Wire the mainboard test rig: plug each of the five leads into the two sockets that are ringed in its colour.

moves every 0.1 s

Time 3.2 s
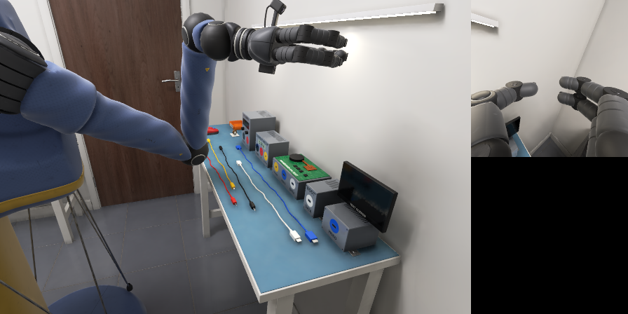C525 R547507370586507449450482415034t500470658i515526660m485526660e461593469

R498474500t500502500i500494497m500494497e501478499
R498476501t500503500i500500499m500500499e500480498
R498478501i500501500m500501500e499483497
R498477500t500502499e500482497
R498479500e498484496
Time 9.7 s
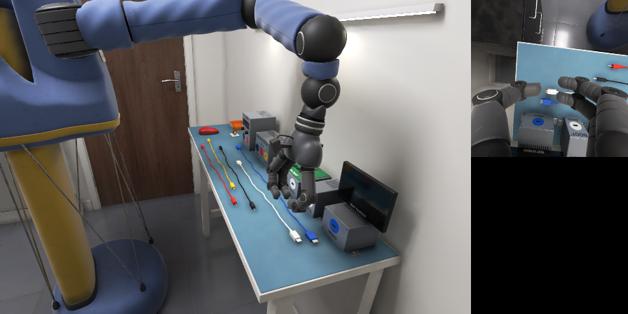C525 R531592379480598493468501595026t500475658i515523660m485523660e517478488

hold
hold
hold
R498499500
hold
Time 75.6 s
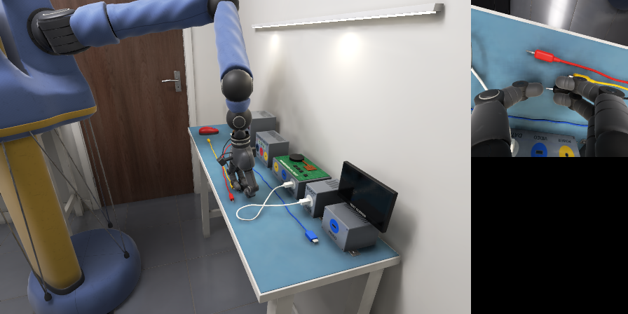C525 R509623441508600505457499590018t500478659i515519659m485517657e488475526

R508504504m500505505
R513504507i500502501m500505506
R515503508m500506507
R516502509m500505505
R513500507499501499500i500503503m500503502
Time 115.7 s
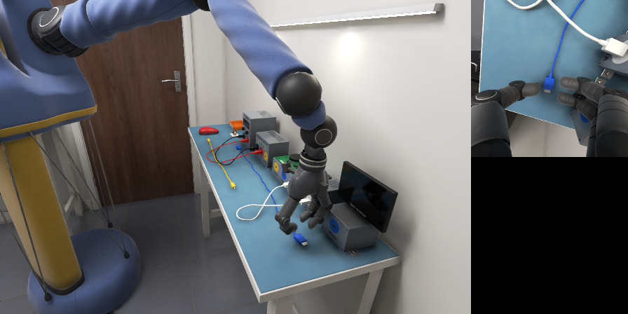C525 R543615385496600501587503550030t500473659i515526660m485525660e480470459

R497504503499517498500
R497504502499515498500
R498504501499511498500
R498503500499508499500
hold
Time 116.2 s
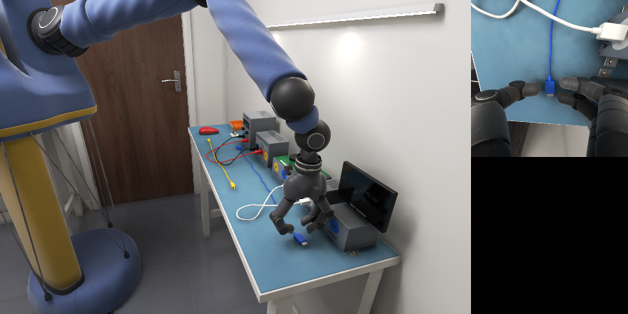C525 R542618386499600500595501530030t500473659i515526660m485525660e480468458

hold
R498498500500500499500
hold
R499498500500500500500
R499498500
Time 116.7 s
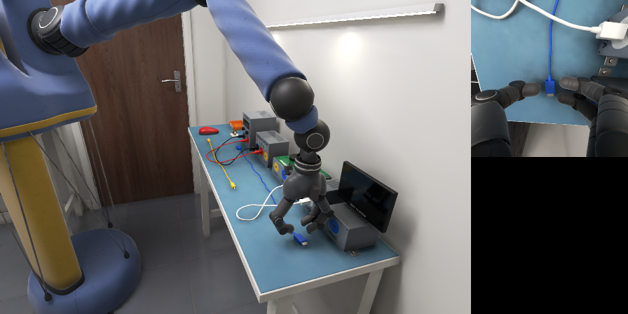C525 R542618386499600500596501529030t500473659i515526660m485525660e480467459

hold
hold
R499500500500497500500
R500503499500494500500
R500509499500493499500
R499513499500494499500e502522492
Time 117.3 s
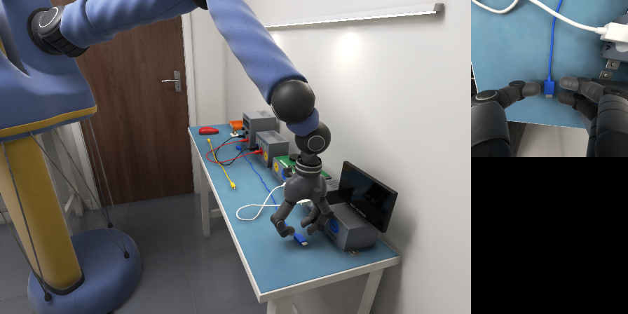C525 R543620386499600500593501536030t500473659i515526660m485525660e480470458

R498513499
R498510499
R498505500
R499502501
Rm500501500
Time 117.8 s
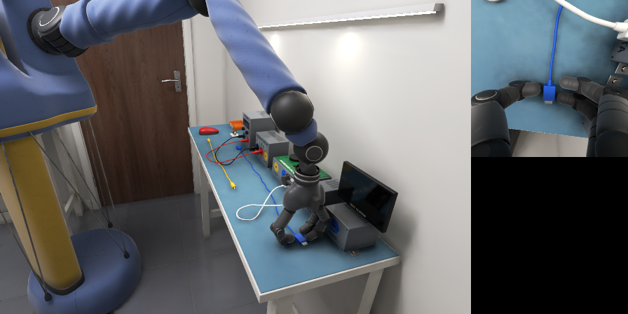C525 R543625385500600500592501538030t500473659i515526660m485525660e481473458

hold
R498500500
hold
Rt500504500i500496500m500497500
Rm500496500
Rt500504500i500496500
R499500500t500503501i500496501m500496501
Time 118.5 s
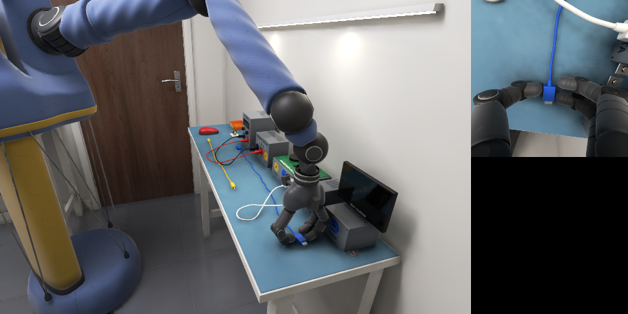C525 R543625385500600500592501538023t500477658i515522659m485522659e481474458

Ri500496501m500496501
Rt500503500i500496500m500496500
Rt500503500i500495500m500495500
Rt500499500i500495500m500501500
Ri500495500m500501500
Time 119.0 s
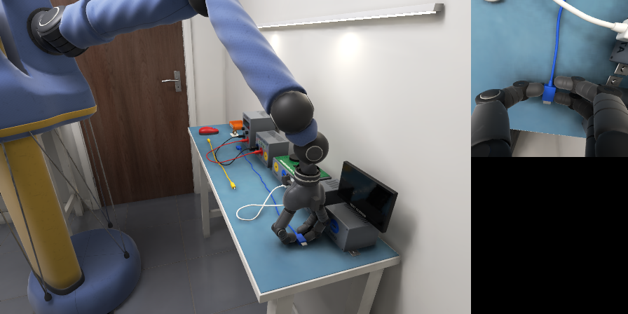C525 R543625385500600500592501538016t500479659i515516660m485518660e481474458

Ri500495500
Ri500496500
Ri500496501
Rt500505498i500498499m500497499
Rt500514493i500492495m500490495
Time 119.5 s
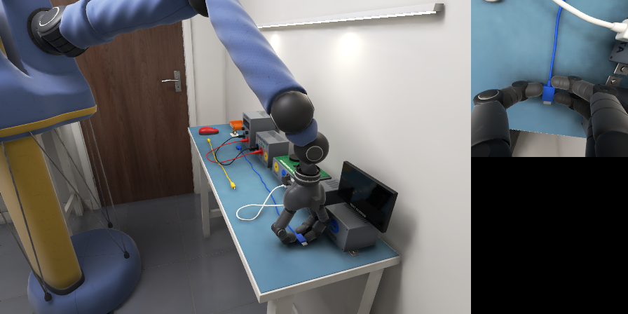C525 R543625385500600500592500538015t500478658i515511660m485519660e481474457

Rt500522488i500485491m500483492
Rt500522487i500483490m500482491
hold
Rt500521487i500483490m500481491
hold
Rt500522486
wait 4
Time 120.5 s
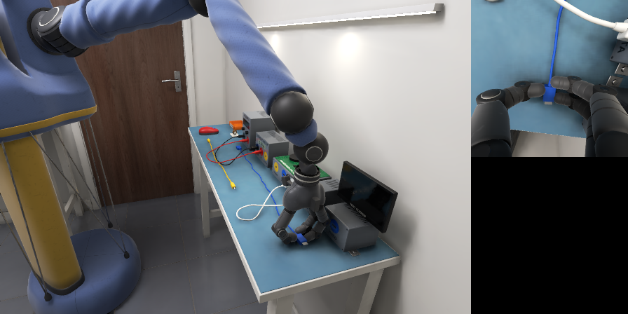C525 R543625385500600500592500538011t500482658i515511659m485518659e481474457

R496492496
R493484491
R487480481499499499500
R481480471498500498500
R476483461496500497500
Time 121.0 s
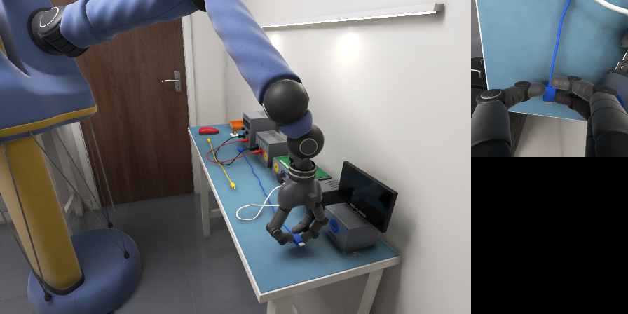C525 R537618376502600498592499538011t500482658i515511659m485518659e480470457

R474487456494500495500
R472491453492500494500
R473492453490500492500
R473493453490500492500
R473494453490500492500
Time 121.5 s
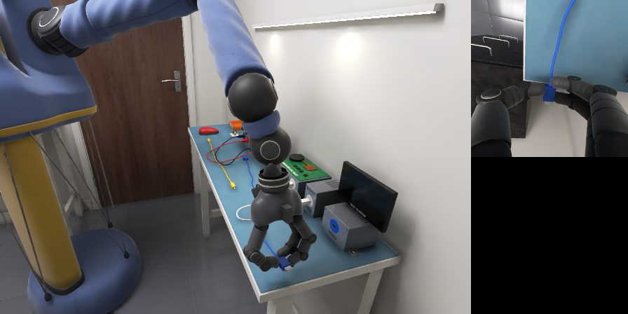C525 R524614351514598483592494539011t500482658i515511659m485518659e479470456

R473496452490500492500
R475496452490499493500e498519486
R474496451490495495500
R474496452490490498500
R475496452490485500500
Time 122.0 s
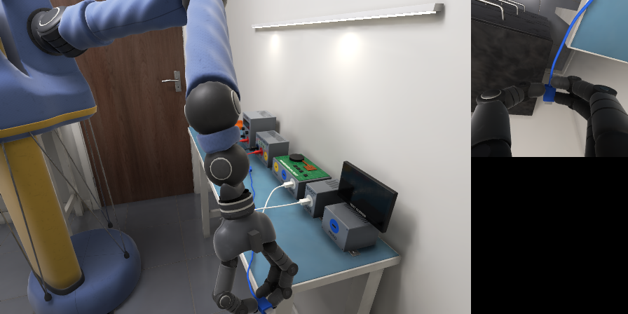C525 R511612326524592468587494549011t500482658i515511659m485518659e478478450

R478497455491482502500
R491498467492480505500
R506498486493479507500
R520499514495478508500
R526500535497478510500
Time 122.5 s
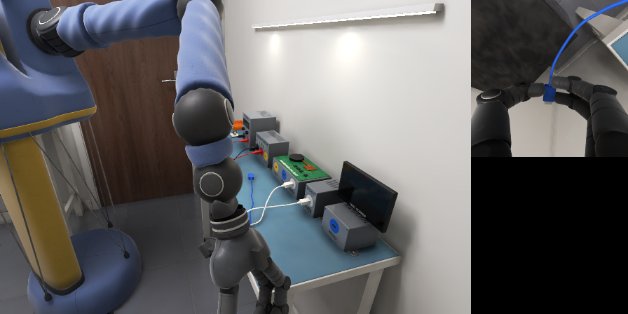C525 R513613318526591468562510578010t500482658i515511659m485518660e476485444

R529499547499477511500
R528499548501477512500
R527500547503477513500
R527500546505477513500
R527500547507476513500
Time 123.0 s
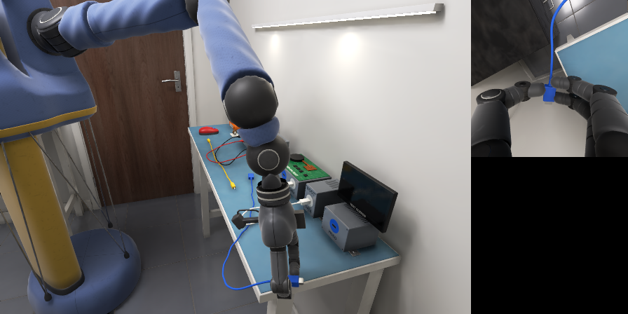C525 R528613343516597481521515597010t500482658i515511659m485518660e480480453

R526500546508476512500
R526500546508476511500
R526501546508476510500
R527501545508477508500
R527502544507479506500
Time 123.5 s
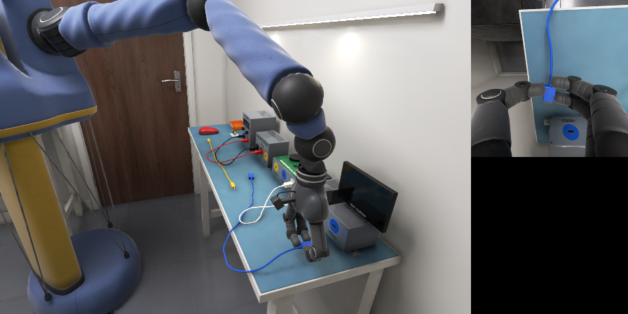C525 R542615367502600498477502597010t500482658i515511659m485518660e481482454

R526501540504487503500
R525501536502495501500
R522500527
R517499516
R509498506
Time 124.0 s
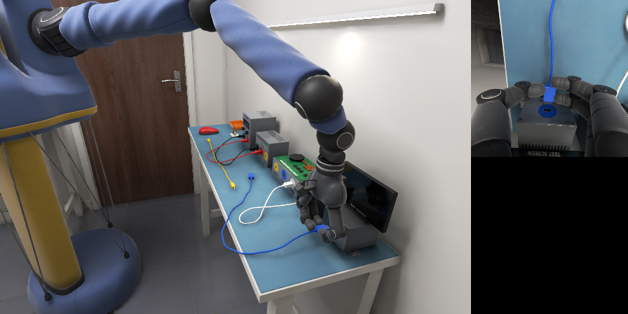C525 R555616381500600501469499595010t500482658i515511659m485518660e482483456

hold
R498499500
hold
hold
hold
R499498500
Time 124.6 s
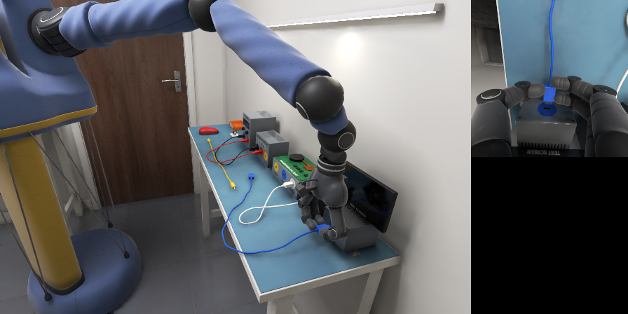C525 R555616382500600501469499595010t500482658i515511659m485518660e481483456

R500498500501499500500
R501498501501499501500
R501498501501499501500
R503497502501500501500
R503498502501500500500
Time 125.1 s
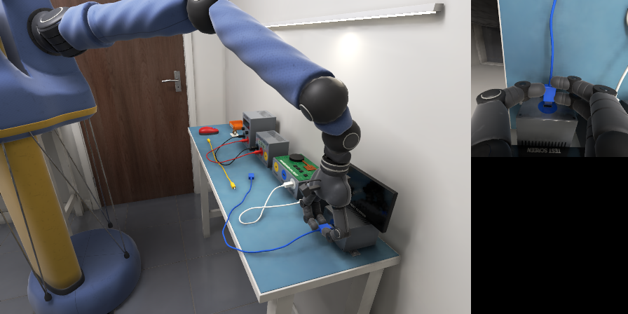C525 R556616382499600502468497595010t500482658i515511659m485518660e480484453

R503499502i500482490m500480490
R502499502
R502498502
R503498502
R504498503
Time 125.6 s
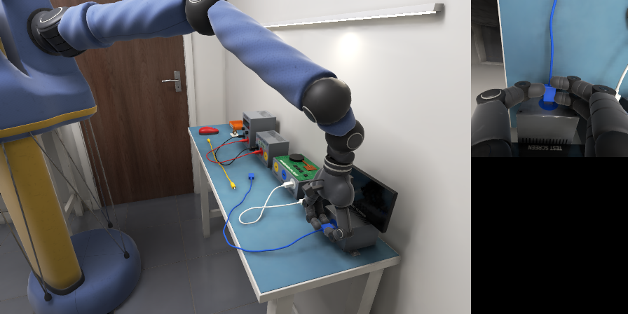C525 R558616382499600503468497595010t500482658i515510659m485518660e480485451

R505498503
R507498504
R508498504
R509498505
R510498505
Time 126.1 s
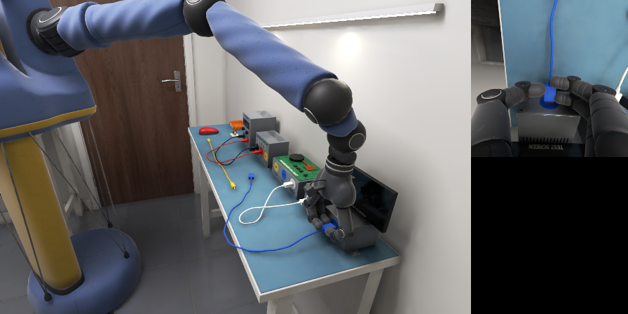C525 R559616382499600503468497595010t500482658i515510659m485519660e479487450

R509498505
hold
hold
R504498504
R501498503
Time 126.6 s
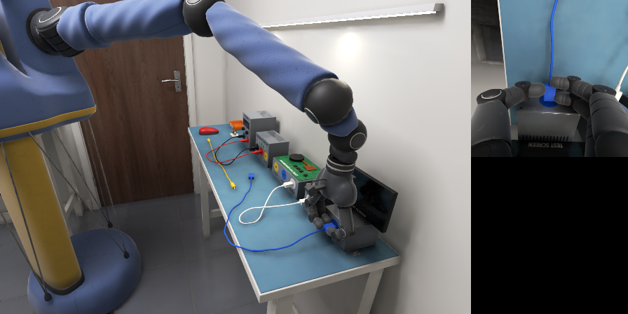C525 R560616383499600503468497595010t500482658i515510659m485519660e479487450

R498498502
R497498502
R497498502
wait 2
R497498502
R496498501
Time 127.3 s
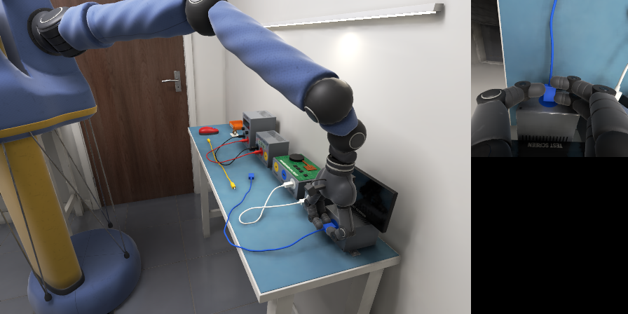C525 R559616383499600503468497595010t500482658i515510659m485518660e480485451

hold
hold
R498497500
hold
R497497500500500499500
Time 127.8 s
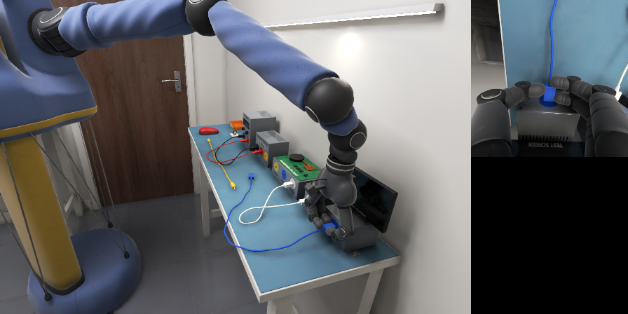C525 R559616383499600503468497595010t500482658i515510659m485518660e480485451

Rt500523485i500482490m500479489
R498497500500500500500
hold
hold
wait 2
R497499500t500515490i500490493m500485492
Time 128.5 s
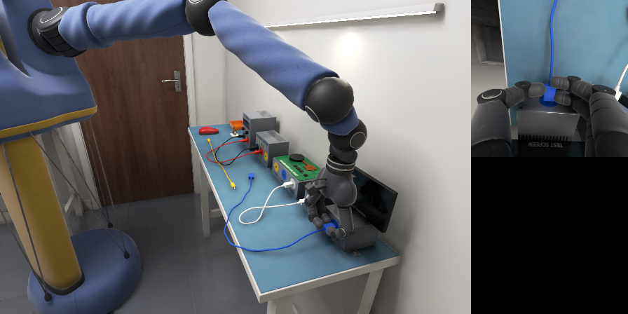C525 R559615383499600503468497595010t500482659i515510659m485518661e480485451

R496500501500500500500t500502498i500504499m500497497
Rt500493501i500513501m500505499
Rt500492501i500515501m500506499
Rt500492501m500506500
Rt500497499i500505500m500503500
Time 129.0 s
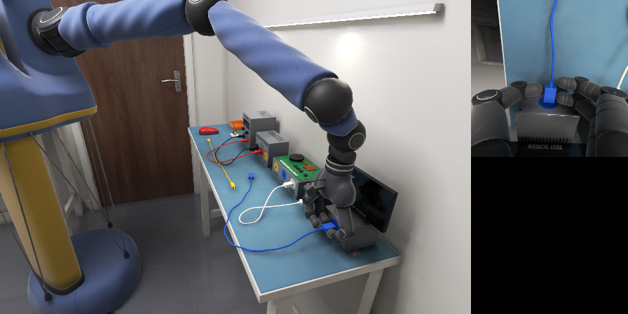C525 R559616383499600503468497595027t500475659i515524660m485524660e480485451

R498498501i500501500m500501500
Ri500499500m500499500
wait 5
R498498501
hold
hold
R497497500
R495492500
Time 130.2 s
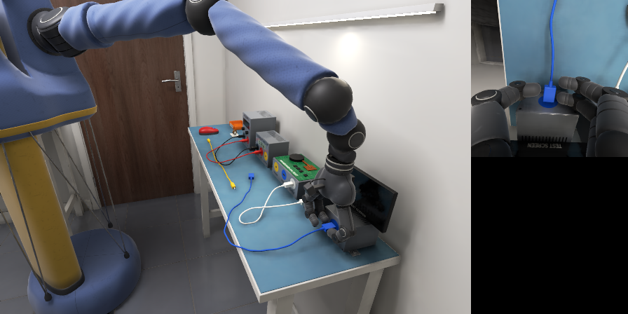C525 R559615383499600503468497595028t500474658i515524660m485524660e480485451

R493486500500499500500
R490483506500494500500
R486483515500488500500
R482485529500484500500
R477490540500482500500
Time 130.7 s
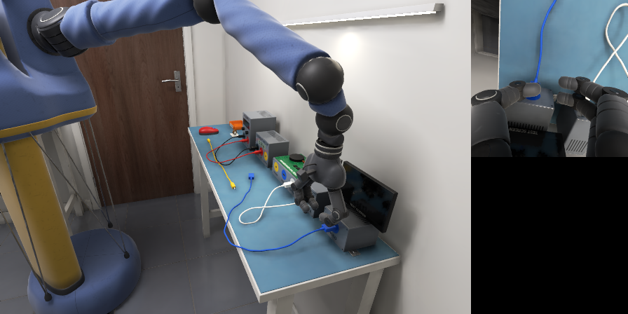C525 R553608391499600503452497588028t500474658i515524660m485524660e483477464

R475494547499482500500
R474497548499482500500
R474498549500483501500
R474500548501484501500
R475501548500484501500
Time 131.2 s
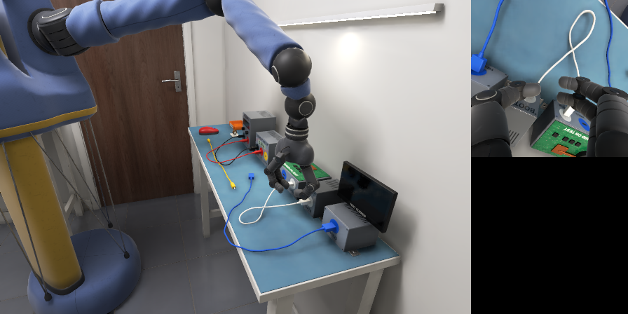C525 R540607416500600501427499569028t500474658i515524660m485524660e488470497

R475501548500484501500
R475501549500483501500
R475502549500483500500
R475503548500484500500
R475504548500484501500
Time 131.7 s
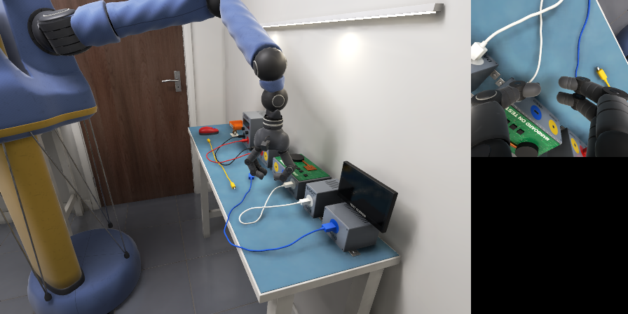C525 R528609442500600500410500544028t500474658i515524660m485524660e487470527

R475506548500483501500
R476507547500483500500
R478509543501483500500
R480511537501483501500
R485512525500485501500
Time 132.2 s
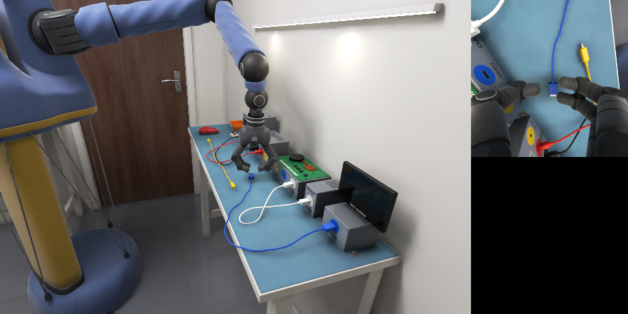C525 R517615464500600500401500514028t500474658i515524660m485524660e481473551

R491512515500488500500
R496507506
R498501502500498500500
hold
hold
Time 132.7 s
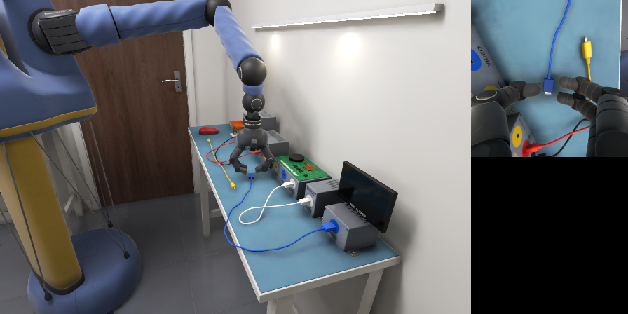C525 R516617467500600499400500506028t500474658i515524660m485524660e480477556

hold
hold
R500499499
R500498498
hold
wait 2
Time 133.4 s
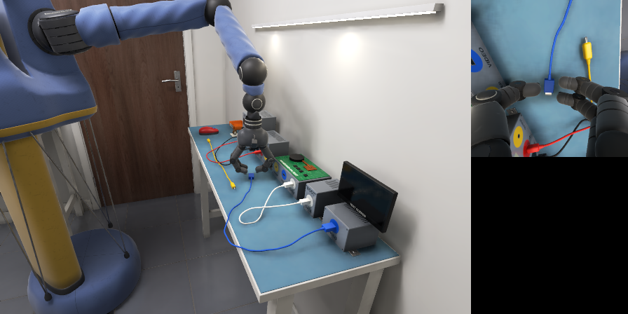C525 R516617466500600499400500506028t500474658i515524660m485524660e480477555

R500506499t500499500i500502500m500502500
R500514499501500500500
R500517499
R499513499
R498508499
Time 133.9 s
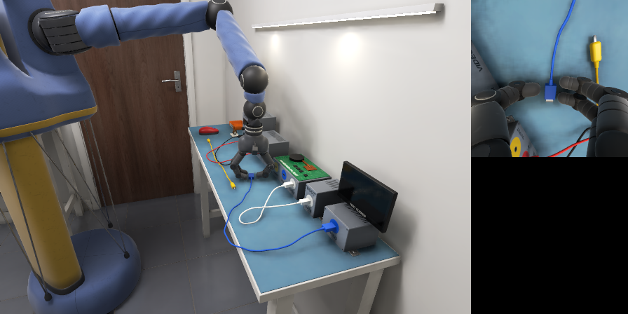C525 R517624466499600500400499506030t500473658i515526660m485526660e482481553

R498503500
hold
R499500500t500500501
hold
Ri500500501
Rt500504501i500496501m500496501
hold
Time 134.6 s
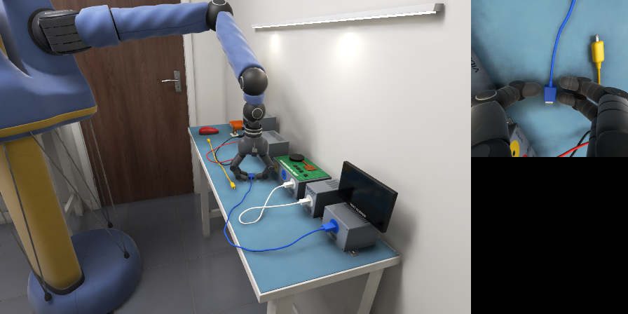C525 R517625466500600500400500506029t500474658i515525660m485525660e482482553

Rt500504500i500495500m500495500
Rt500503500i500495500m500495500
Rt500503500i500495500m500495500
Ri500495500m500495500
Rt500503500i500495500m500495500
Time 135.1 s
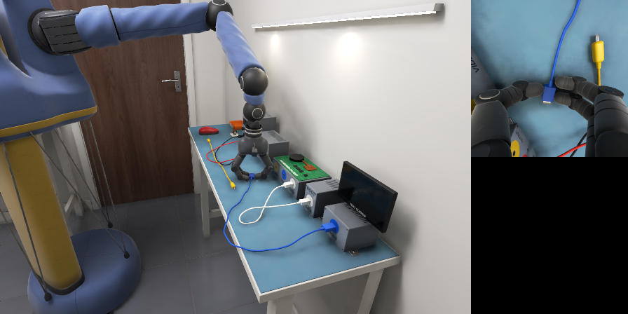C525 R517625466500600500400500506017t500479658i515518660m485518660e482482553

Rt500498500i500495500m500501500
Ri500495500
Ri500495500
hold
Rt500505499i500498499m500497499
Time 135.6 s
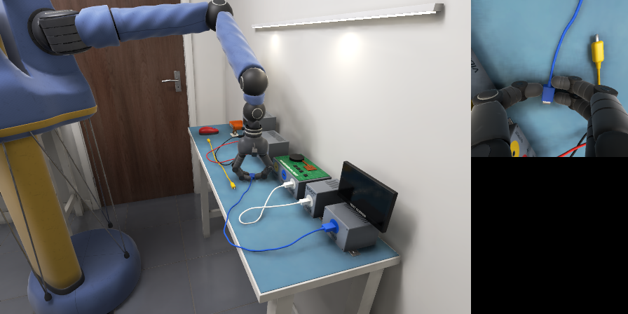C525 R517625466500600500400500506016t500477658i515512660m485519660e482482553

Rt500514494i500492495m500490495
Rt500522488i500486491m500483491
Rt500522487i500483490m500481490
hold
Rt500521487
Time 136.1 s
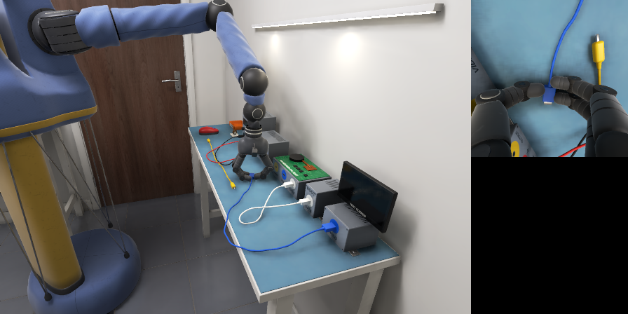C525 R517625466500600500400500506011t500481658i515511659m485518659e482482553

Rt500522487
Ri500483490m500481490
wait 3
R499493499500505500500
R499486498500511500500
R501478497500517500500
R502474495500521501500
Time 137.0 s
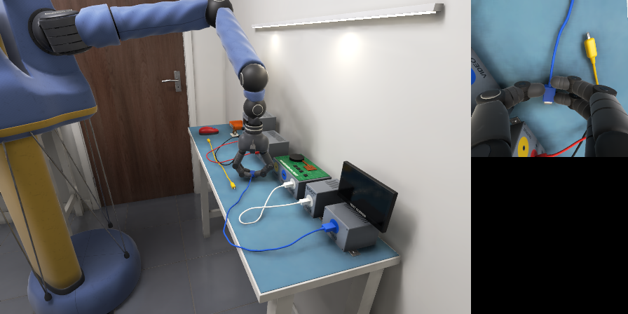C525 R517621466500600500402500520011t500481658i515511659m485518659e482477552

R505475489501526501500
R508480484501529501500
R512488479501530501500
R514496478500529501500
R515502478500529501500
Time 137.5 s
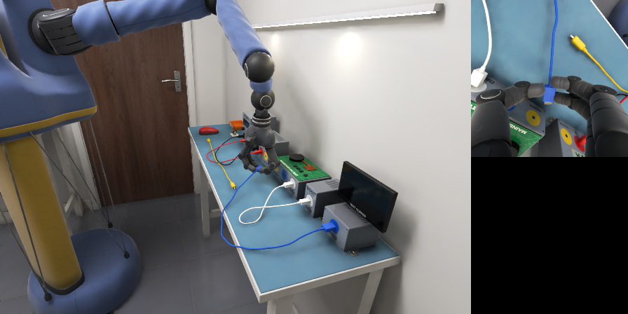C525 R522613457498600502424497565011t500481658i515511659m485518659e483467539

R517504481500529500500
R518504485501528500500
R518503491501524500500
R515502497500519500500
R511500501499514500500
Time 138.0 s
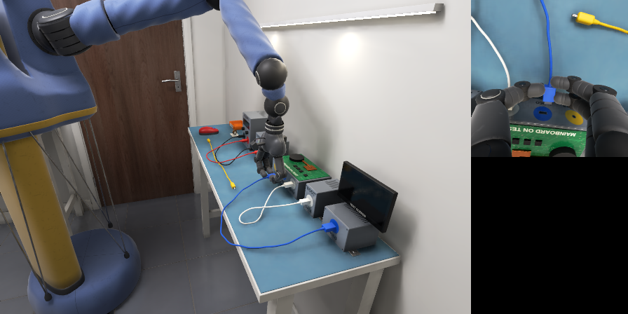C525 R532616451498600504461496592011t500481658i515511659m485518659e486464524

R505498501
R501498500500502499500
hold
hold
hold
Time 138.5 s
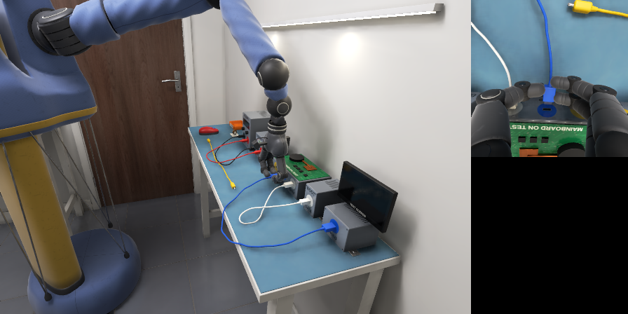C525 R534616451499600504468496595011t500481658i515511659m485518659e486463523

R500498500
R503497500
R504497500500500499500
R504497500
R503497501
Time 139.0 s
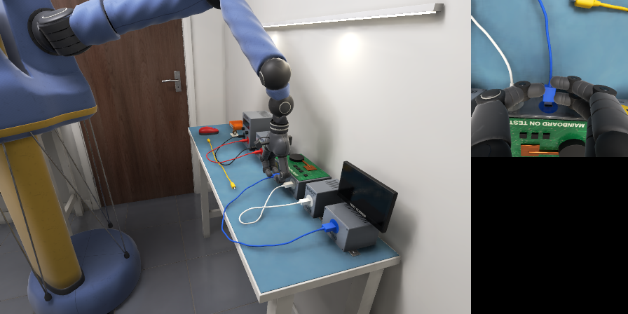C525 R536615451500600504468497595011t500481658i515511659m485518659e486463523

R503498501
R503498501
R503498501
R505498502
R506498502
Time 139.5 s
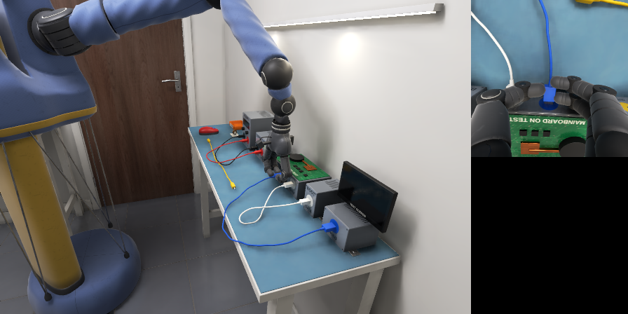C525 R537615451499600503468496595010t500482658i515511659m485518660e486464522

R506498502
R507498502t500522486i500482490m500479489
R508498502
R509498503
R508498502
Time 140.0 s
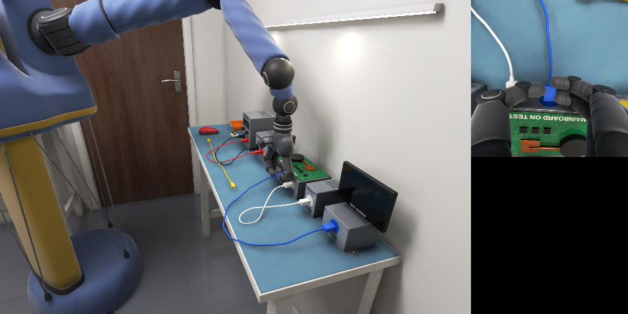C525 R539615452499600503468497595010t500482658i515511659m485519660e486464522

R509498503
hold
hold
R505498501
R501498501
R499498500
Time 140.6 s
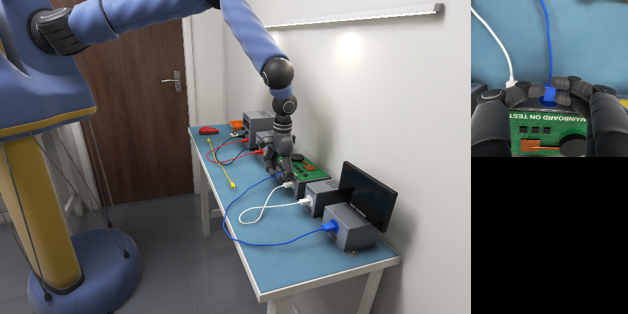C525 R539615452500600503468497595010t500482658i515511659m485518660e486464522

R497498500500500500500
R497498500
hold
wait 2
Rm500479489
Rt500516490i500489493m500485492
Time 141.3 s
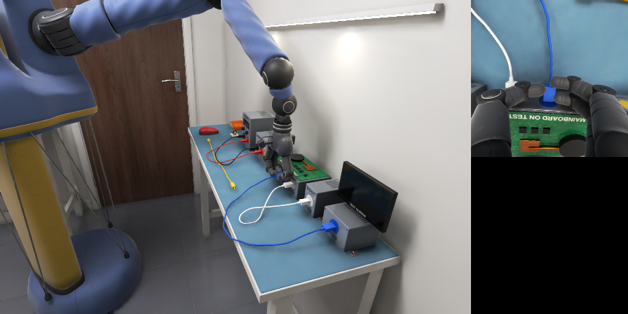C525 R539615452500600503468497595010t500482658i515511659m485518660e486463523

Rt500503497i500503498m500497497
Rt500494501i500512501m500505500
Rt500492501i500513501m500506500
Rt500492501i500512502m500506500
Rt500493501i500505501m500503500
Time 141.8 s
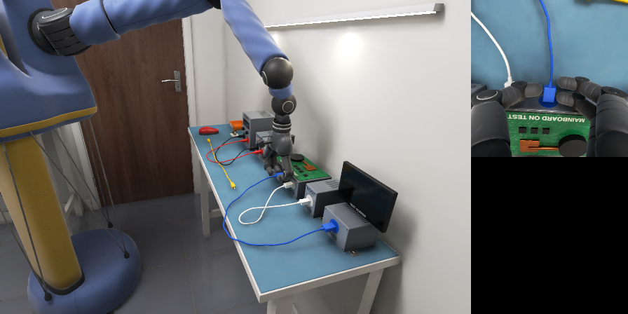C525 R538615452500600503468497595026t500476658i515524660m485524660e486463523

R499499499i500501500
Rt500495501m500499500
hold
hold
hold
R497493497
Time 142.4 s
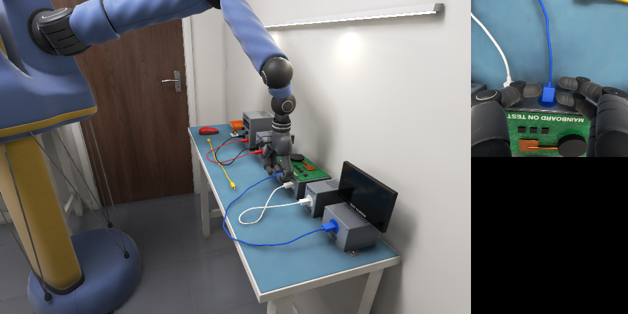C525 R538615452500600503468497595027t500475658i515524660m485524660e486463524

R495487496500501500500
R492486496500506500500t500497502
R489487497500513500500t500502500
R484489497500520500500t500503499
R480490498500525501500t500503499
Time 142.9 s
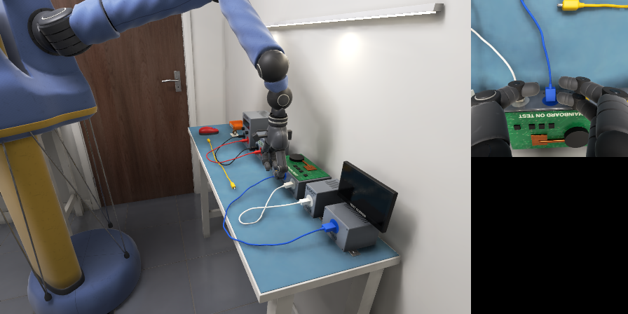C525 R534610451501600503485497599029t500472659i515524660m485524660e484457523

R476494498500527501500
R473497499500528501500t500501500
R471501500499528501500
R470502501499529501500
R471503501499529501500
